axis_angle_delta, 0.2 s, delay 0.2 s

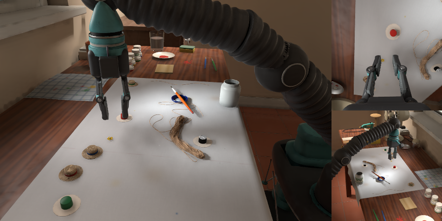R 230 -650 54, 0 0 -100, -31 95 1, 28. Camera 669 -488 302, -87 -11 -48, -13 99 1

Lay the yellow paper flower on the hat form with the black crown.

position: 2.1 -0.2 -0.6; rotation: 0.45 -0.89 -0.10 0.1
